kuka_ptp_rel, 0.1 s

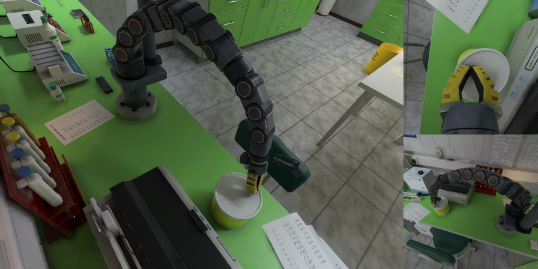R joints -37 21 21 12 149 -16 1, 583 65 140, 34 -10 -94, 19 -97 17, 0. Camera 652 -254 644, -44 47 -76, 62 78 12

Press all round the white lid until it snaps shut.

PTP_REL {A1 0.71, A2 -1.55, A3 1.08, A4 1.80, A5 -6.93, A6 0.76, A7 4.18}
GRIP(0.3)
